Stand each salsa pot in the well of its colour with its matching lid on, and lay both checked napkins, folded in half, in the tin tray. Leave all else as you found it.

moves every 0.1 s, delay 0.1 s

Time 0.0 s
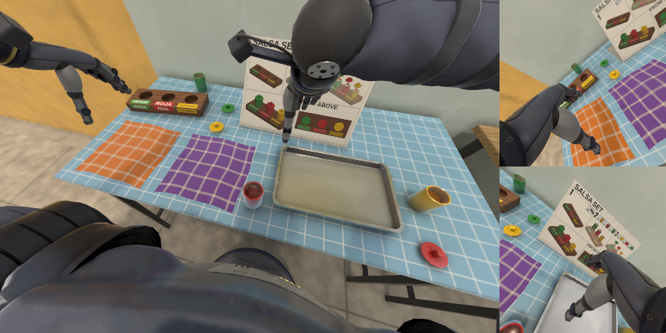C556 R524564328500600500529500596096t515488623i521606624m504606625r487607622l472604602e597519288 L418558336500600500472500404096t515512623i521394624m504394625r487393622l472396602e368562271 E516556

hold
R500499500 L500499500
R500495500e500495500 L500495500e500495500
R500490500e500489500 L500490500e500490500
R500485500e500485500 L500485499e500485500
R500481499e500482500 L500481499e500482500
R500477500e500479500 L500477500e500478502
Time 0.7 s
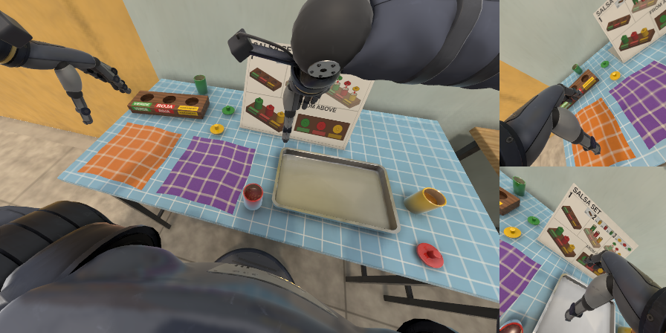C556 R524564329500600500529500596096t515488623i521606624m504606625r487607622l472604602e597517288 L418557336500600500472500404096t515512623i521394624m504394625r487393622l472396602e368560271 E516556

R500475500e500477499 L501474500e500476502
R500477500e500478500 L501477500e500477501
R500478499e500479500 L500478500e500478500
R500479500e500479500 L499479500e500479500
R500480500e500480500 L500481500e500480500
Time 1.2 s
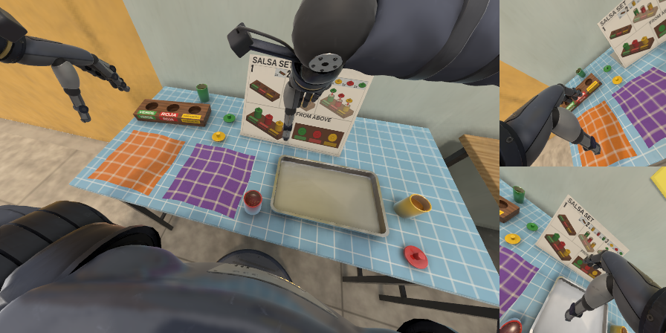C556 R524562328500600500529500596096t515488623i521606624m504606625r487607622l472604602e597517287 L418556336500600500472500404096t515512623i521394624m504394625r487393622l472396602e368559272 E516556

R500480500e500480500 L500480500e500480500
R500481500e500480500 L500480500e500480500
R500481500e500480500 L500481500e500481500
R500480500e500480500 L500480500e500481500
R500480500e500480500 L500480500e500480500
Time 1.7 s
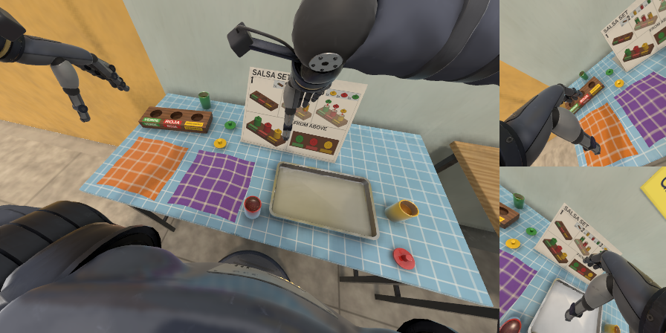C556 R524562329500600500529500596096t515488623i521606624m504606625r487607622l472604602e596517287 L418556336500600500472500404096t515512623i521394624m504394625r487393622l472396602e368560272 E516556

R500481500e500481500 L500481500e500480500
R500482500e500482500 L500482500e500481500
R500481500e500482500 L500481500e500482500
R500481500e500482500 L500482500e500482500
R500483499e501482500 L500482500e500482500
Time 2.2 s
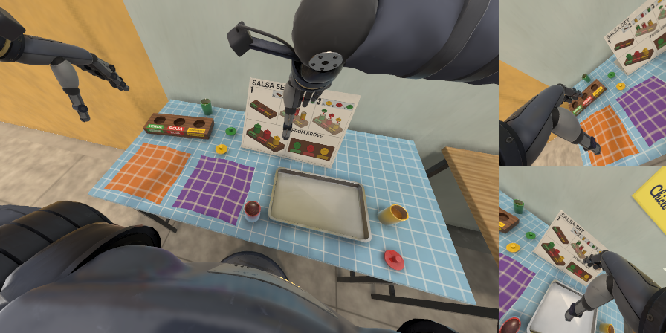C556 R524562329500600500529500596096t515488623i521606624m504606625r487607622l472604602e596517287 L418556336500600500472500404096t515512623i521394624m504394625r487393622l472396602e368559272 E516556

R500482499e501481500 L500481500e500481500
R501481500e501481500 L500481500e500481500
R501480500e500481500 L500481500e500481500
R500481500e500481500 L500481500e500481500
R500481500e500481500 L500481500e500481500
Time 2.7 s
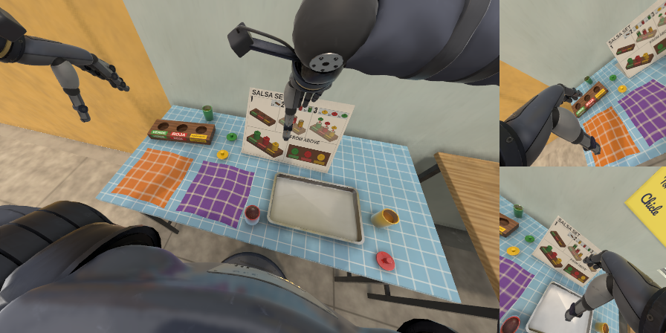C556 R524562328500600500529500596096t515488623i521606624m504606625r487607622l472604602e597518287 L418556336500600500472500404096t515512623i521394624m504394625r487393622l472396602e368561272 E516556

R500482500e500481500 L500482500e500481499
R500482500e500481501 L501482500e500481499
R500484500e500481501 L501484499e500482498
R500489500e500485501 L500488500e500487497
R500494500 L500494500e500493499
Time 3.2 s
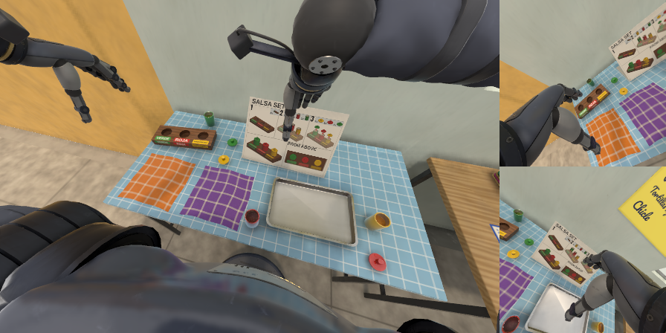C556 R524564328500600500529500596096t515488623i521606624m504606625r487607622l472604602e597518288 L418558336500600500472500404096t515512623i521394624m504394625r487393622l472396602e368561271 E516556

hold
hold
hold
hold
hold
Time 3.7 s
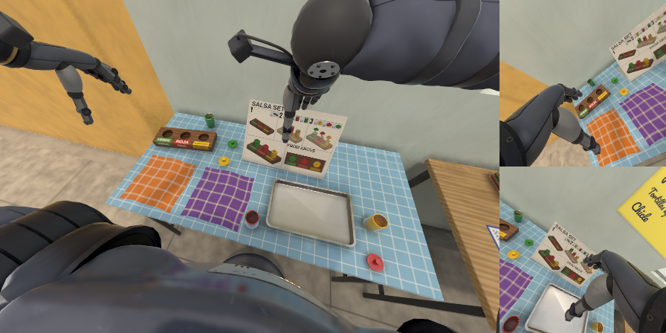C556 R524564328500600500529500596096t515488623i521606624m504606625r487607622l472604602e597519288 L418558336500600500472500404096t515512623i521394624m504394625r487393622l472396602e368562271 E516556

E493500
E473498
E449497
E436496
E444497
hold
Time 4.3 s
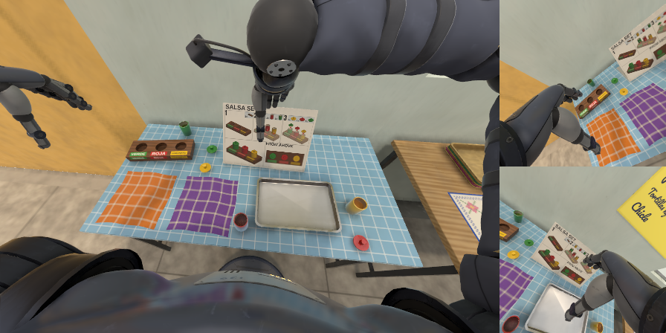C555 R502564331500600500506500600096t515488623i521606624m504606625r487607622l472604602e582519308 L397558315500600500494500400096t515512623i521394624m504394625r487393622l472396602e363562239 E503555

hold
hold
hold
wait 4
Li501500500r500508501l500501501
Li502500500m501500500r500538496l502520507
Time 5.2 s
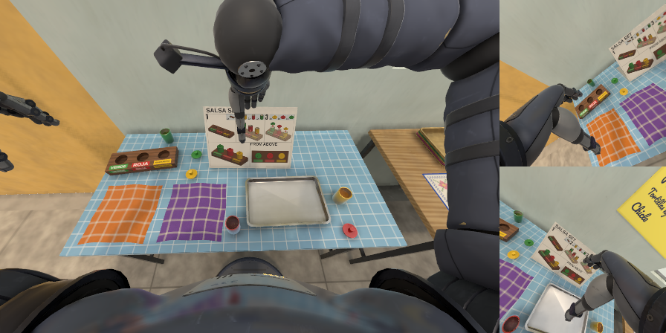C555 R497564331500600500501500600096t515488623i521606624m504606625r487607622l472604602e578519312 L393558309500600500500500400096t515512623i521394624m504394625r487395622l472396602e363562232 E500555

Lm502500500r502563471l505552498
Li502500500r502554450l507563471
Lr502527451l505542452
Lr501505472
Ll500500482
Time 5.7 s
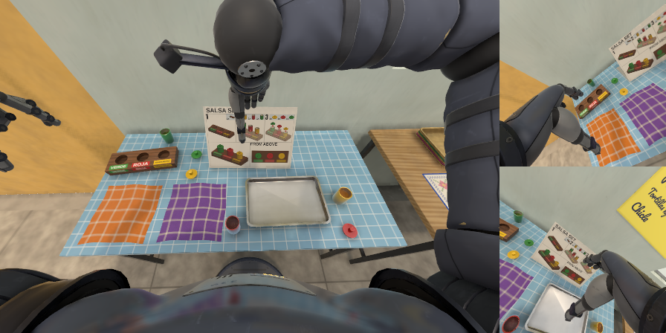C555 R497564331500600500501500600096t515488623i521606624m504606625r487607622l472604602e578519312 L393558309500600500500500400096t515512623i524395624m506394625r490460568l478462563e363562232 E500555

hold
Lr500500499l501500498
Ri501500500r500492501l500499501
Ri502500500m501500500r500462496l502480507
Rm502500500r502437471l505448498
Ri502500500m502500500r502446450l507437471
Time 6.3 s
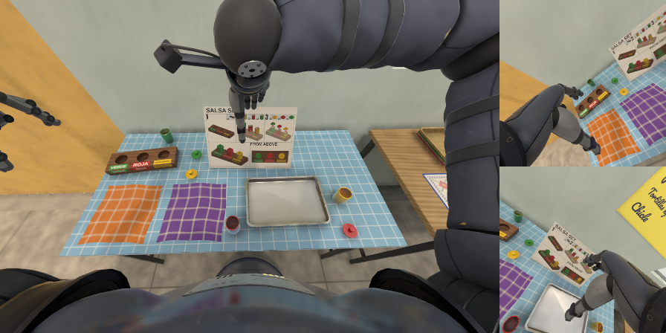C555 R497564331500600500501500600096t515488623i523605624m505606625r487567616l474581609e578519312 L393558309500600500500500400096t515512623i524395624m506394625r490460566l479462560e363562232 E500555

Rr502473451l505458452
Rr501495472
Rl500500482
hold
Rr500500499l501500498
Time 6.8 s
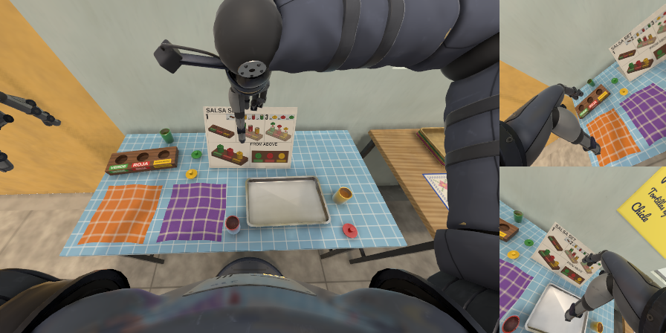C555 R497564331500600500501500600096t515488623i524605624m506606625r490540567l478538561e578519312 L393558309500600500500500400096t515512623i524395624m506394625r490460566l479462560e363562232 E500555

Le500505503
Le501508508
Le501509509
Le501509509
Le501509509
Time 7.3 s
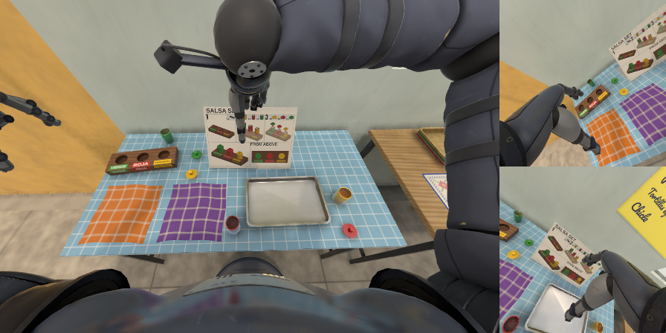C555 R497565331500600500501500600096t515488623i524605624m506606625r490540566l479538560e578519312 L393558309500600500500500400096t515512623i524395624m506394625r490460566l479462560e363566235 E500555

Le502508511
Le502509511
Le502510510
L504505502500503500500t500493501i500510501m500508500
L514514506500508500500t500488501i500515501m500512500
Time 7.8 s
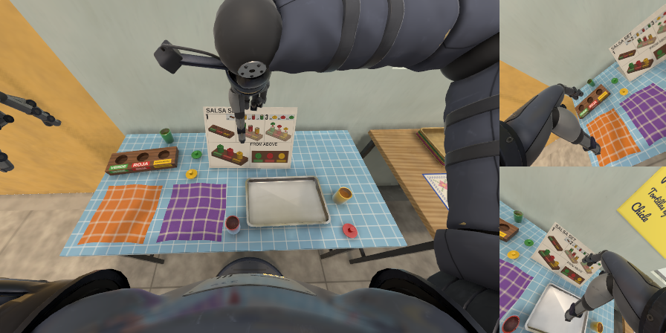C555 R497564331500600500501500600096t515488623i524605624m506606625r490540566l479538560e578519312 L393559309500600500498500400096t515511623i524397625m506395625r490460566l479462560e364570240 E500555

L524524508500513500500t500488501i500514500m500512500
L530531509500516500500t500489500i500504500m500511500
L534534509500518500500t500495500i500503500m500505500
L535535508500519500500t500499500m501500500
L535535506500519499500t500495500i500505500m500501500r500500499l500499499
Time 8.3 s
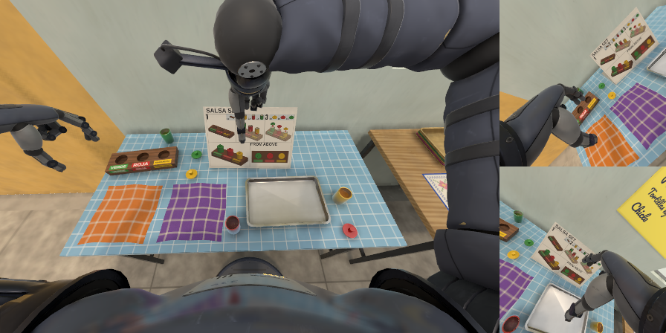C555 R497565331500600500501500600096t515488623i524605624m506606625r490540566l479538560e578519312 L407573313499600500472500404071t515496624i524410625m506410625r490460566l479462560e366575239 E500555

L535536504500519499500t500498500i500501500m500502500
L535536502501519500500t500495500i500501500m500503500
L535535501501519500500t500501500i500499500
L536535500501519499500t500501500i500499500r500500501
L535535499500519499500
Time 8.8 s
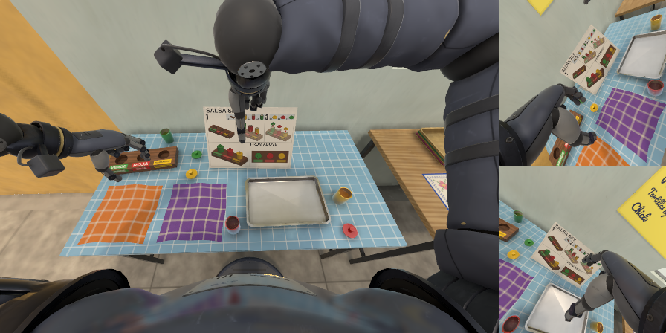C555 R497564331500600500501500600096t515488623i524605624m506606625r490540566l479538560e578519312 L426592315499600500441499420067t515494624i524413625m506412625r490460566l479461559e366577240 E500555

L535535497500519500500
L535535496501519500500
L535535495501519499500e511526516
L535535494500518499500
L535535492500518500500
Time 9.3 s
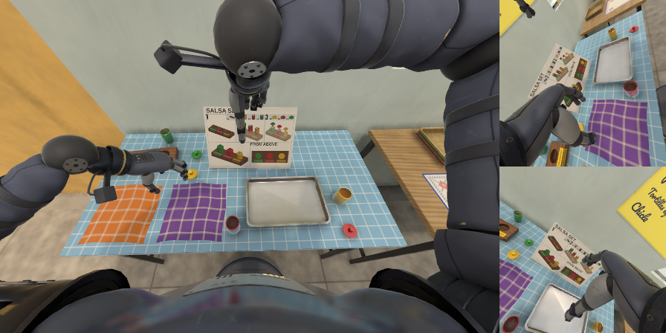C555 R497565331500600500501500600096t515488623i524605624m506606625r490540566l479538560e577519312 L445612312500600500416500445068t515495624i524412625m506412625r490460566l479461559e370584248 E500555

L535535491500519500500
L535535490500519499500
L534534488501519500500
L533534487501519500500
L533534486500518500500
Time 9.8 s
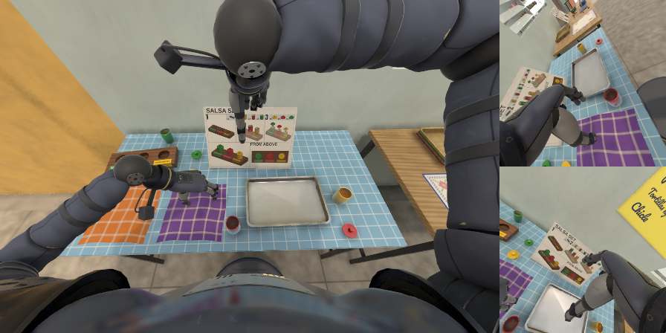C555 R497565331500600500501500600096t515488623i524605624m506606625r490540566l479538560e577519312 L464631307499600500402500478068t515495624i524412625m506412625r490460566l479461559e382601255 E500555

L533534485500518499500
L532534484500519499500
L528532484500518500500
L523528487500514500500
L515520491500510500500
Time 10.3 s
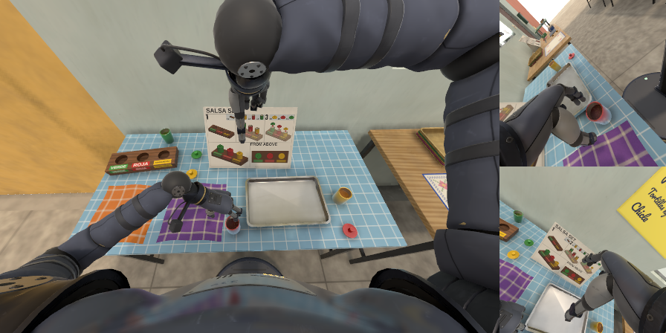C555 R497565331500600500501500600096t515488623i524605624m506606625r490540566l479538560e577519312 L480649299500600500401500512068t515495624i524412625m506412625r490460566l479461559e394611259 E500555

L506509495
hold
hold
L500500500
L501503502
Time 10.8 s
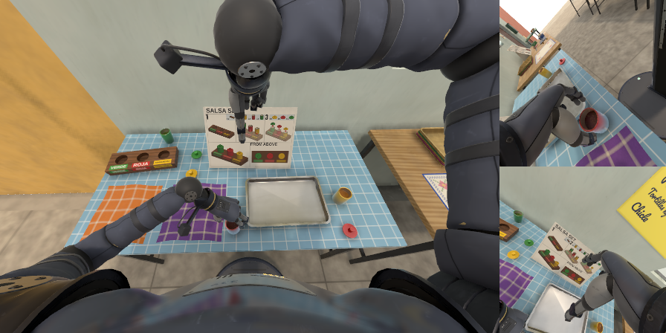C555 R497565331500600500501500600096t515488623i524605624m506606625r490540566l479538560e578519312 L483652297500600500402500518068t515495624i524412625m506412625r490460566l479461559e396612260 E500555

L504509506
L504514507
L502519504
L500522501t500495500i500505500m500505500
L500520500
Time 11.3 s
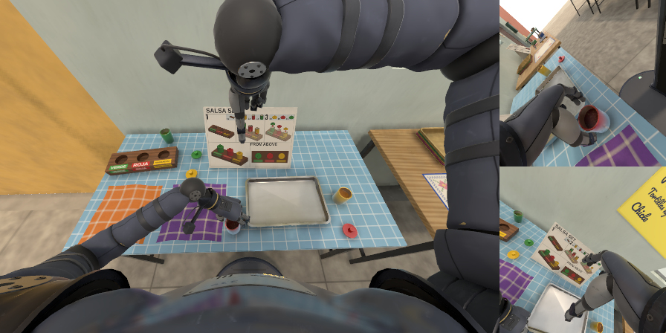C555 R497565331500600500501500600096t515488623i524605624m506606625r490540566l479538560e577519312 L484659299500600500402500518068t515494624i524412625m506412625r490460566l479461559e398614259 E500555

L500514500t500495500i500505500m500505500e504505494
L500507500t500495500i500505500m500505500
Lt500496500i500505500m500505500
Lt500496500i500505500m500505500
Lt500501500i500505500m500505500
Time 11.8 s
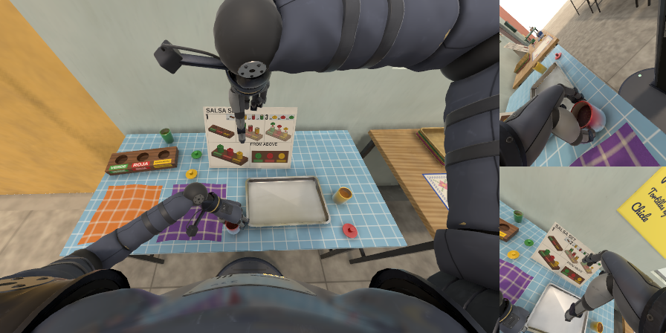C555 R497564331500600500501500600096t515488623i524605624m506606625r490540566l479538560e577519312 L484664299500600500402500517053t515488624i524420625m506420625r490460566l479461559e399615258 E500555

Li499500500m500505500
Lt500496500i500501500m500501500r500500499
Lt501487499i499504499m500502499r500499498l500500499
Lt501480498i500508499m500505498r500500497l500500497
Li499508499m500507498r500500497l501500497
Lt501482497i499510499m500509498r500500497
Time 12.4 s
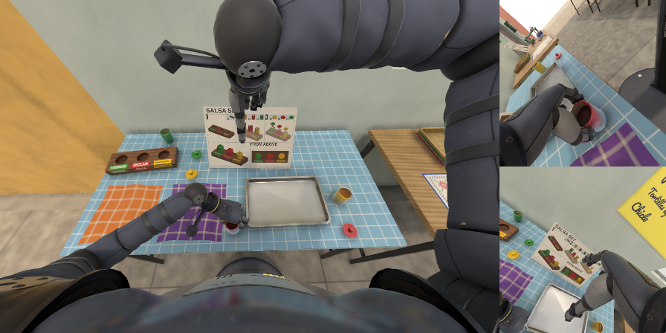C555 R497564331500600500501500600096t515488623i524605624m506606625r490540566l479538560e578519312 L484664299500600500402500517049t515486624i524421625m506422625r490460564l478461557e399615258 E500555

Li499511499r500500497l501499498
Lr500500497l500500498
R505504502t500507501i500490501m500492500 L499495501500499500500r500500497l500500498
R516513507500499500500t500512501i500485501m500488500 L496485502500496500500r500499497l500500498
R528522511t500512501i500487500m500488500 L491477506500491500500
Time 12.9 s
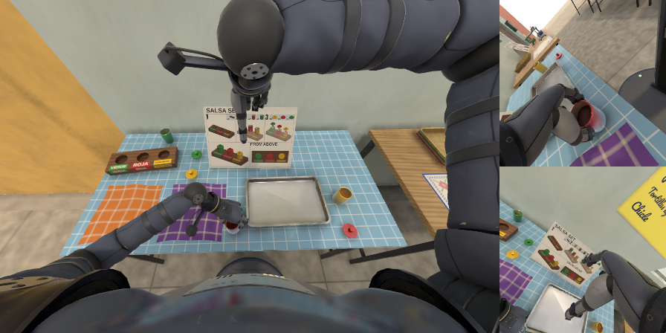C555 R500567333500600500500500600088t515494624i524596626m506599625r490540566l479538560e581521312 L484662300500600500401500515049t515486624i524422626m506423625r490460559l479460554e399615258 E500555

R537528512500498500500t500511500i500496500m500489500 L486476510500486500500r500499498l500499498
R541531511500498500500t500505500i500497500m500495500 L480478513500483500500
R541532510500498500500t500501500i500499500m501500500 L477480514500482500500
R540532508500498500500t500505500i500495500m500499500r500501499l500501499e540522481 L476481514500482500500r500499499l500499499
R540532507t500502500i500499500m500498500e541519477 L476482514500482500500
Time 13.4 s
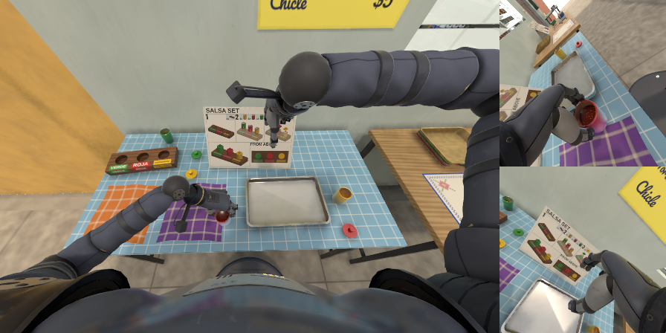C555 R520583338500600500496500600071t515504624i524589625m507591625r490540566l479539560e602534305 L473650306500600500401500485047t515486624i524422626m506425625r490459557l478459552e390609253 E500555

R541532506500498500500t500504500i500498500 L476483515500482500500
R542533504t500499500i500501500 L477483515500482500500t502482497i498511498r499499499
R542533502500498500500r500500501 L477483516500482500500
R542533501501498500500t500499500 L476484515500482501500
R541532500501498500500e529516464 L475484515500482501500
